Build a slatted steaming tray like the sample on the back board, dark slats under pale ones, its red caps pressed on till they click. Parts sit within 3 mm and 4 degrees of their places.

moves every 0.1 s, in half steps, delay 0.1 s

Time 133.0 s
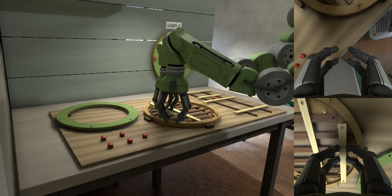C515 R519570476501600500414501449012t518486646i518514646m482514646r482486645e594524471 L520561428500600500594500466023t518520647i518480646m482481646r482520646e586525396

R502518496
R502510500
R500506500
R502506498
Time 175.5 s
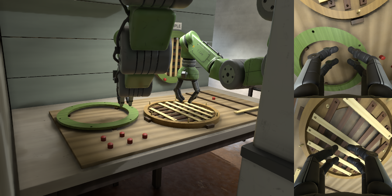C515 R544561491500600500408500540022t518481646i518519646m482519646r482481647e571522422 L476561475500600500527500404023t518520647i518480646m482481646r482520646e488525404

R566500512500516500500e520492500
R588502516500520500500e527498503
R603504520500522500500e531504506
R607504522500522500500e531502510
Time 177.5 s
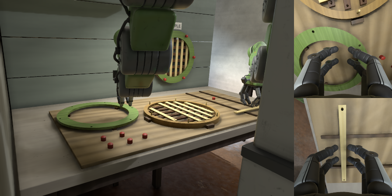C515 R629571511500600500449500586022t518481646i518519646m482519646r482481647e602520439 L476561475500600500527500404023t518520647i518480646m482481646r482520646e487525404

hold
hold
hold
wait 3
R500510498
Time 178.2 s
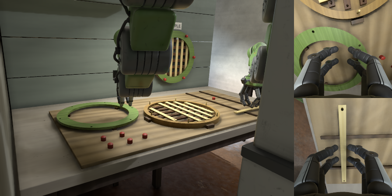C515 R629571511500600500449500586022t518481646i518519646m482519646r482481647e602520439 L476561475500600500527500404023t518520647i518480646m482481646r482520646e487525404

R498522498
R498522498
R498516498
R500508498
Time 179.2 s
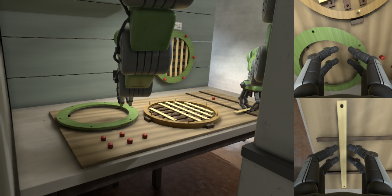C515 R629577511500600500450500586022t518481646i518519646m482519646r482481647e601523439 L476561475500600500527500404023t518520647i518480646m482481646r482520646e487525404

Rt500504500i500496500m500496500r500505500 Lt500516500i500484500m500484500r500516500
Rt500504500i500496500m500496500r500505500 Lm500487500
Rt500503499i500495498m500494498r500506498
R500498498t500509496i500485494m500485494r500515494
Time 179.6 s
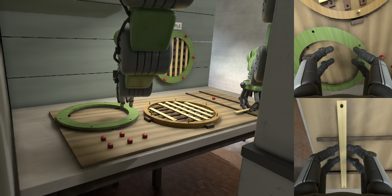C515 R629576511500600500449500586016t518485647i518516647m482516647r482485647e601523439 L476561475500600500527500404052t518535647i518466647m482466646r482534646e487525404

Rt500515493i500477489m500477489r500523489
Rt500516492i500477489m500476488r500524488
R500488498m500477489
R500472498 L500498496500504500500
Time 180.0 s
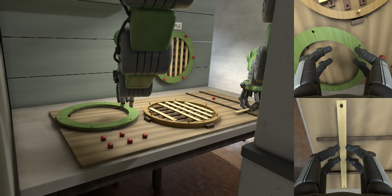C515 R629576511500600500449500586012t518486646i518514646m482514646r482486646e602523439 L476561476500600500527500404057t518537647i518464646m482463646r482536646e487525404

R496456496500496500500 L500498496500508500500
R487444493500488500500 L500498496500512500500
R468446488500478500500 L500498496500518500500
R445462480500468500500 L500498496500524500500
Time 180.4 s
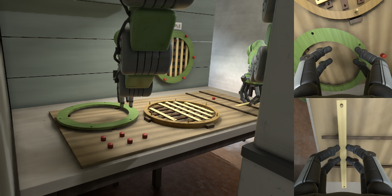C515 R627567510500600500444500583012t518486646i518514646m482514646r482486646e601519439 L476561476500600500520500402057t518537647i518464646m482463646r482537646e487525404

R425480477500464500500 L500498496500528500500
R410492474498462500500e460500468 L498498496502530500500
R406498473498462500500e460498466 L500498496502532500500e500498498
R406498471500462500500 L500498496500532500500
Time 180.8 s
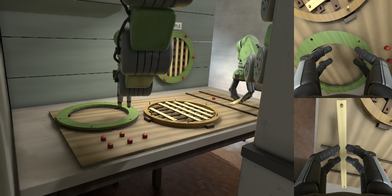C515 R611563506500600500424500565012t518486646i518514646m482514646r482486646e594519433 L476561476500600500499500400057t518537647i518464646m482463646r482537646e487525403

R406500471500462502500 L500500496500532500500
R404498471498460502500 L500496498500530500500
R406498471498460500500 L500498496500530500500
R406498473500462500500 L500498496500532500500
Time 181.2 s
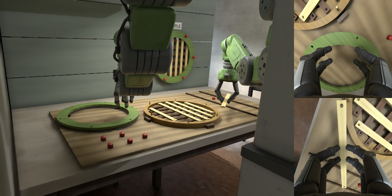C515 R591563500500600500409500541012t518486646i518514646m482514646r482486646e586519425 L476561475500600500476500403057t518537647i518464646m482463646r482537646e488524403

R406498473500462502500 L500498496500532500500
R404498471498462502500 L500498498500532500500
R406498471498462502500 L500498498500532500500
R406500471500462502500 L500498498500530500500
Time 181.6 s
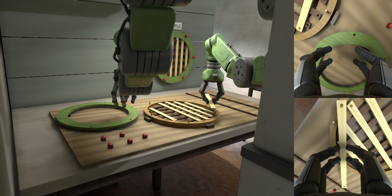C515 R571563494500600500401500514012t518486646i518514646m482514646r482486646e580520420 L476561475500600500454500411057t518537647i518464646m482463646r482537646e488524403

R406498471500462500500 L500498496502530500500
R406498471500462500500e475492493 L500498496502532498500e500504498
R406498471500462502500e475492497 L500498496500532500500
R406498473500462502500e474494499 L500496498500530500500e500498502
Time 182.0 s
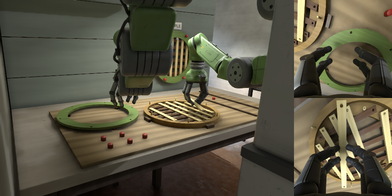C515 R551564488501600500401501485012t518486646i518514646m482514646r482486646e575520417 L476561475500600500434501425057t518537647i518464646m482463646r482537646e488524403

R408498473500462502500 L500498496500530500500
R416500474500460502500 L500498496500530500500
R435504479500464502500 L500498496500526500500
R458512487500472500500 L500498498500520500500
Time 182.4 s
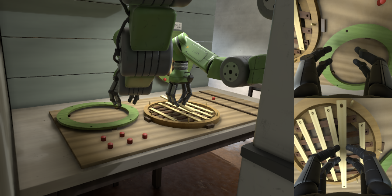C515 R532564483500600500409500458012t518486646i518514646m482514646r482486646e570519416 L476561475500600500419500441057t518537647i518464646m482463646r482537646e488524403

R479518492500482500500 L500498498500514500500
R494522497 L502498498500510500500
R500516496 L502498496500506500500
R502508496
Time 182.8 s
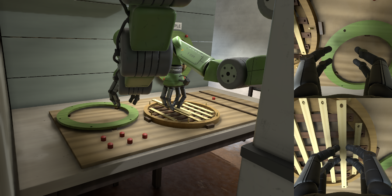C515 R528568481501600500415500448012t518486646i518514646m482514646r482486646e567520417 L476562475500600500414500449057t518537647i518464646m482463646r482537646e488523403

R502500498500500502500
hold
L500498498
R500498498
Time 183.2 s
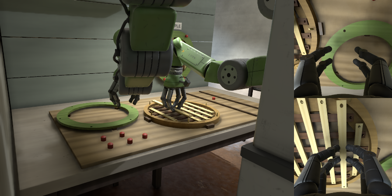C515 R528569481500600500415500448012t518486646i518514646m482514646r482486646e568521416 L476561475500600500414500449057t518537647i518464646m482463646r482537646e488523403

hold
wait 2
R500510498500502498500t501514494
R500520500500504498500
R500518500
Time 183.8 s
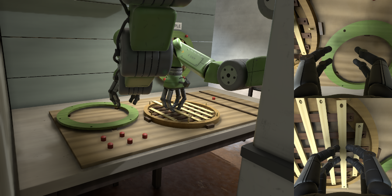C515 R528570481500600500414500449012t518486646i518514646m482514646r482486646e568521417 L476561475500600500414500449057t518537647i518464646m482463646r482537646e488523403

R500508500
R500506498
R500508496
R500510496
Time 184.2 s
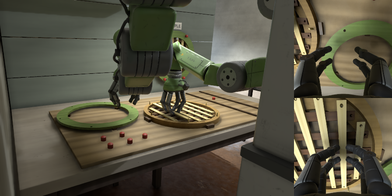C515 R528573482500600500414500450012t519486646i518514646m482514646r482486646e568523417 L476561475500600500414500449057t518537647i518464646m482463646r482537646e488523403

R500510498
hold
hold
hold
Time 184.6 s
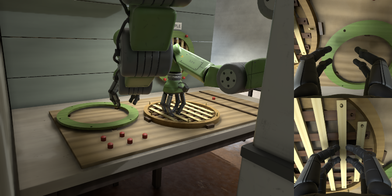C515 R528575482501600500414500450012t519486646i518514646m482514646r482486646e568524417 L476561475500600500414500449057t518537647i518464646m482463646r482537646e488523403

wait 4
Rt500507497i500488495m500488495r500512495
Rt500501500i500499500m500499500r500501500
Rt500499500i500501500m500501500r500499500
Rt500499500i500501500m500501500r500499500
Rt500498500i500502500m500502500r500499500
Rt500498500i500502500m500502500r500498500
Rt500491500i500508500m500508500r500490500
Rt500486500i500514500m500514500r500485500
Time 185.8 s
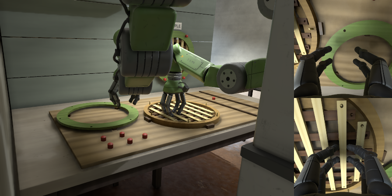C515 R528575482500600500414500450020t519482646i518518646m482518646r482483647e568524416 L476561475500600500414500449057t518537647i518464646m482463646r482537646e488523403

Rt500482500i500518500m500518500r500482500
Rt500488500
Rt500491500i500513500m500513500r500487500
R502504498t500490501i500514501m500514501r500487500
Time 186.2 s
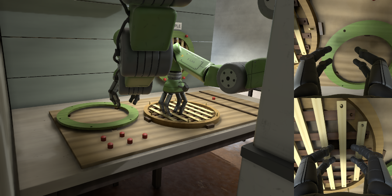C515 R528574482500600500414500450042t519470646i518528645m482528645r482471646e568524417 L476561475500600500414500449057t518537647i518464646m482463646r482537646e488523403

Rt500489501i500515501m500515501r500486500
Rt500488502i500516502m500516502r500485501
Rt500487501i500518501m500517501r500484501
Rt500485501i500519501m500519501r500483501
Rt500484501i500521501m500520501r500481501
Rt500483502i500523502m500522502r500480502
Rt499481501i500524501m500524501r500478501
Rt499480502i500526501m500525501r500477501
Rt499479502i500527501m500527501r500475501
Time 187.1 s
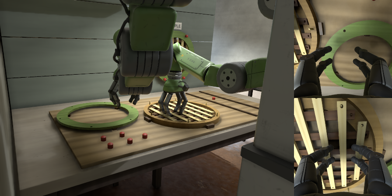C515 R528573482500600500414500450047t518468645i518531646m482531646r482468646e568523417 L476561475500600500414500449057t518537647i518464646m482463646r482537646e488523403

Rt500481501i500524500m500523500
R501508494t500487500i500522500m500521500r500484500 L492500499
R499492492t501504500i500496501m500496501r500508500 L473500495
R489470493t500518499i500479498m500479498r500527498 L446500488
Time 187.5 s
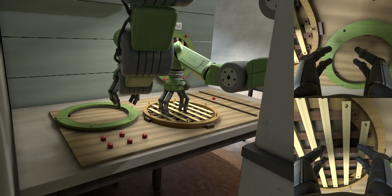C515 R529572482500600500414500450080t518448647i518544647m482545646r482446647e568523417 L475561475500600500414500449057t518537647i518464646m482463646r482537646e487523403

R478446501t500525497i500465493m500465493r500537495 L417500480
R459450511t500520497i500472493m500472493r500528495 L400500475
R431470526t500497501i500511502m500511502r500493502 L394500474
R410490539t500496502i500516505m500516505r500488504 L392502476
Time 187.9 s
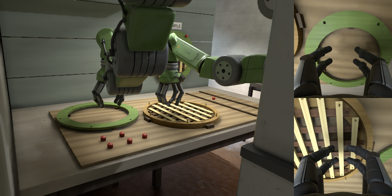C515 R522564484501600500414500450026t518473645i518515641m482515641r482482643e565518420 L457562471501600500414501449057t518537647i518464646m482463646r482537646e480523402

R396496544t500492501i500520504m500520504r500483503 L391504479
R392498543m500509501 L391504479
R392498541t500497500 L392502474
R396496540r500498500 L396500474
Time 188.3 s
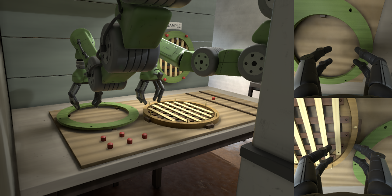C515 R500563493502600499414501450056t518464646i518536647m482536647r482464647e550513433 L433563467501600500414501449057t518537647i518464646m482463646r482537646e469520400

R402496540502500504500 L405498477
R421504531 L425504483
R452516520 L456516489
R479524509 L483524494
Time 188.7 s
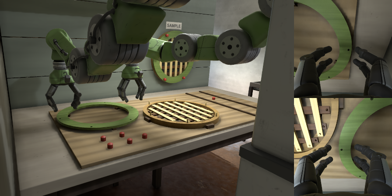C515 R481564500501600499414501449058t518463646i518537646m482537647r482463647e535503444 L415564463501600500414501449057t518537647i518464646m482463646r482537646e458515400

R496526502 L500524496
R504522500 L504518498
hold
hold
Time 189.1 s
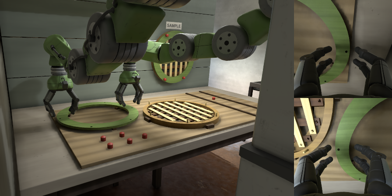C515 R479569501500600500414500449058t518463646i518537646m482537647r482463647e532503445 L414569463501600500414500449057t518537647i518464646m482463646r482537646e457515399

L502498498
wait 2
L504496498
R506498497 L506496497
hold
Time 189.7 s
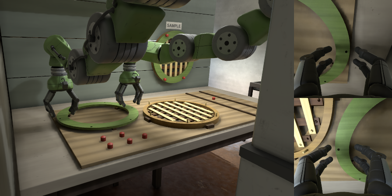C515 R479569501500600500414500449058t518463646i518537646m482537647r482463647e532503445 L414569463500600500414500449057t518537647i518464646m482463646r482537646e458515399

L506498497
hold
hold
hold
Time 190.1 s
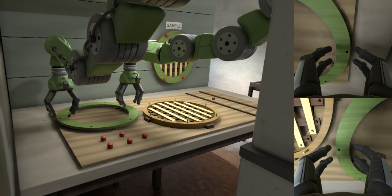C515 R479569501500600500414500449058t518463646i518537646m482537647r482463647e533503445 L414569463500600500414500449057t518537647i518464646m482463646r482537646e458516399

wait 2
R504512498 L502510498
R504526498 L502522498
R504528498 L502524498
R502520498 L502518498
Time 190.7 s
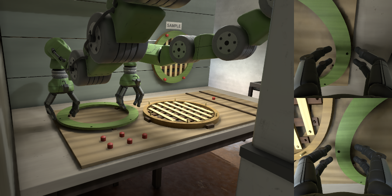C515 R479573501500600500414500450058t518463646i518537646m482537647r482463647e533504445 L414573463500600500414500449057t518537647i518464646m482463646r482537646e458516399

R504512498 L504512498
R504506498 L504504498
R504502498 L502500498
hold
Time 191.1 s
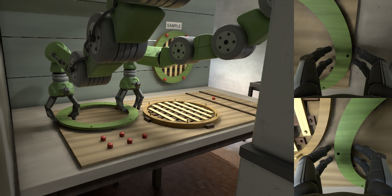C515 R479575501500600500414500449058t518463646i518537646m482537647r482463647e532505445 L414575463500600500414500449057t518537647i518464646m482463646r482537646e458517399

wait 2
Rt500505500i500495500m500495500r500505500 L504498498t500495500i500505500m500505500r500495500
hold
Rt500505500i500495500m500495500r500505500 Lt500495500i500505500m500505500r500495500
Rt500505500i500495500m500495500r500505500 Lt500495500i500505500m500505500r500495500
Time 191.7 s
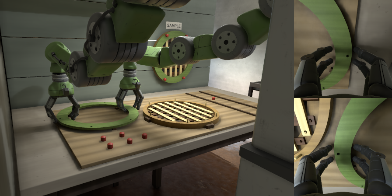C515 R479576501500600500414500449051t518467647i518534647m482534647r482466647e532505445 L414575463500600500414500449050t518533647i518467646m482466646r482534646e458517399

Rt500505500i500495500m500495500r500505500 Lt500495500i500505500m500505500r500495500
Rt500505500i500495500m500495500r500505500 Lt500495500i500505500m500505500r500495500
Rt500505500i500495500m500494500r500505500 Lt500494500i500505500m500505500r500495500
Rt501500500i500499500m500499500r500505500 Lt500499500i500499500m500505500r500495500
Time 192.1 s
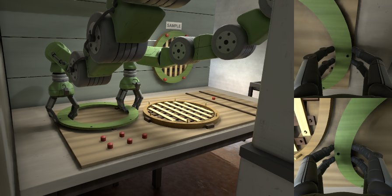C515 R479576501500600500414500449041t518472647i518529647m482529647r482472647e532505445 L414575463500600500414500449040t518528647i518472647m482471646r482528646e458517399

Rt500501499i500498499m500497499r500502499 Lt500495498i500507498m500507498r500493498
Rt500510497i500486496m500485496r500514496 Lt500486495i500521494m500520494r500481494
Rt500519494i500473491m500473490r500526490 Lt500477492i500532488m500531488r500470488
Rt500524491i500467487m500466486r500533486 Lt500477491i500533486m500533486r500468486
R504488498 L502488498m500532487r500469487
R504474498 L502474498i500532487
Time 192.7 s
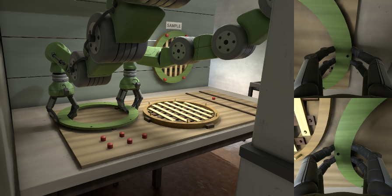C515 R479576501500600500414500449036t519475646i518526646m482526646r482475646e532505445 L414575463500600500414500449035t519525646i518474646m482474646r482526646e458517399

R506460497 L504460498
R510452497i500468487 L508450497
R526456499 L526456499
R551472504 L551472502
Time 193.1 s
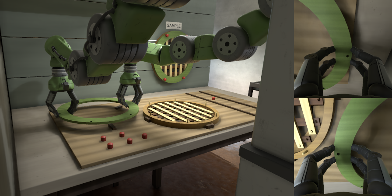C515 R480569501500600500414500449036t519475646i518526646m482526646r482475646e533504444 L414569463500600500414500449035t519525646i518474646m482474646r482525646e458516399

R575488507 L573488505
R590496510 L590494510
R598500509 L596496509
R598498511 L598498509
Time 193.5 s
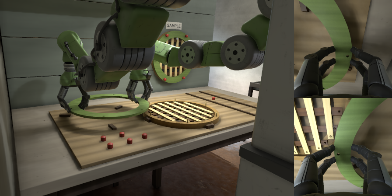C515 R493565503500600500414500449036t519475646i518526646m482526646r482475646e542509442 L428565465500600500414500449035t519525646i518474646m482474646r482525646e465520399

R596498511 L596500509
R594498509 L594500509
R596500509 L594498509
R596498509 L596498509
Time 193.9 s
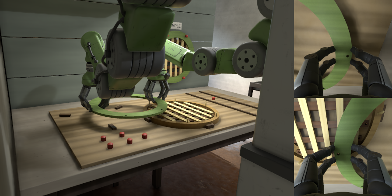C515 R514566506500600500414500449036t519475646i518526646m482526646r482475646e554514440 L448565467500600500414500449035t519525646i518474646m482474646r482525646e476525398

R596498511 L596498509
R594498509 L594498509
R594498509 L593498507500498500500
R594498509e540482495 L593498507e523504503
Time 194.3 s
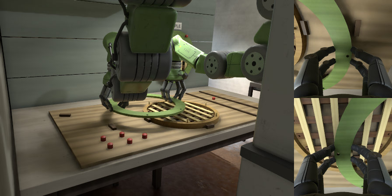C515 R534566509499600500414500449036t519475646i518526646m482526646r482475646e564516438 L469565470500600500414500449035t519525646i518474646m482474646r482525646e485527398

R594498509e538480498 L594498509
R594496509e536492500 L592498509
R594498509e534498502 L591498507
R592498509 L591498507
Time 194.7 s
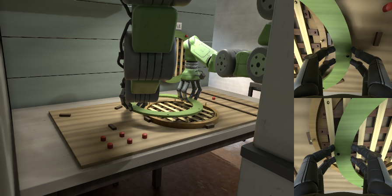C515 R554566511499600500414499449036t519475646i518526646m482526646r482475646e572514437 L489565473500600500414500449035t519525646i518474646m482474646r482525646e494528400

R577496507 L577498507
R557496503 L557498503
R532496500 L532496500
R512496499
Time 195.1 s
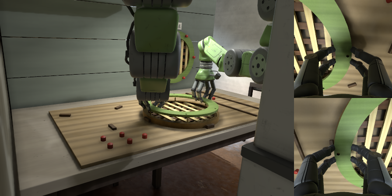C515 R571566513500600500414499449035t519475646i518526646m482526646r482475646e578514437 L505565475500600500414500449035t519525646i518474646m482474646r482525646e501527401

L500498498
hold
hold
hold
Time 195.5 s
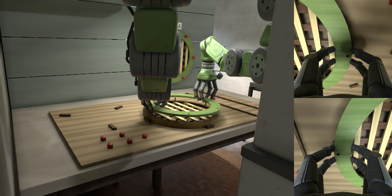C515 R572566514500600500414500449036t519475646i518526646m482526646r482475646e579514437 L507565475500600500414500449035t519525646i518474646m482474646r482525646e502527402

hold
R498496496 L497498494
R496496496 L495498495
hold
hold
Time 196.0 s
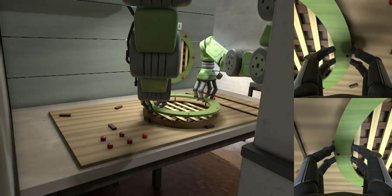C515 R572566514500600500414500449035t519475646i518526646m482526646r482475646e579514437 L507565475500600500414500449035t519525646i518474646m482474646r482525646e502527401

hold
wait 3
R500500496 L498500496
R498504496 L496502496
R498506496 L496504496
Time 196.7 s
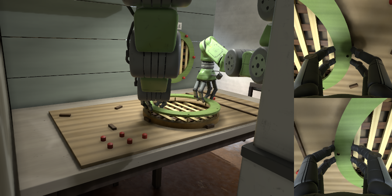C515 R572566514500600500414500449035t519475646i518526646m482526646r482475646e579514437 L506566475500600500414500449035t519525646i518474646m482474646r482525646e502527401

R498506496 L498506496
R500506496i501467487m501467486r501531487 L498508498
R500508496i501468487m501467486r501531487 L500508498
R500508496i501468487m501467486r501531487 L500508496
